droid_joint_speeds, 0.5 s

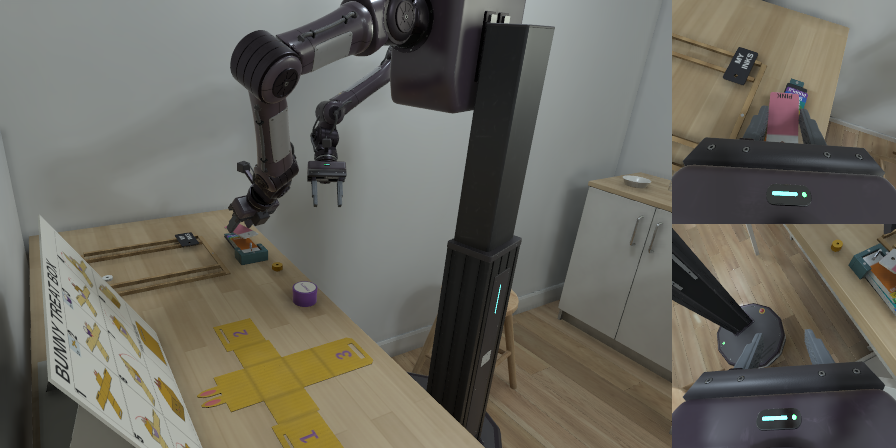R joints 72 7 -117 71 -45 31 -162, 337 85 905, -51 42 -75, 63 78 1, 59. L joints -5 77 -58 109 17 -26 -107, 392 350 885, 67 -2 -75, -3 -100 0, 44. Torso joints 894. Base. Camera -582 1044 1379, 63 -68 -38, -72 -69 5

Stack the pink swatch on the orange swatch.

[0.00, 0.00, 0.00, 0.00, 0.00, 0.00, 0.00, 0.47, -0.11, 0.23, -0.10, -0.03, 0.10, 0.51, -0.21, 0.71, 0.000, 0.000, 0.000, 0.000]
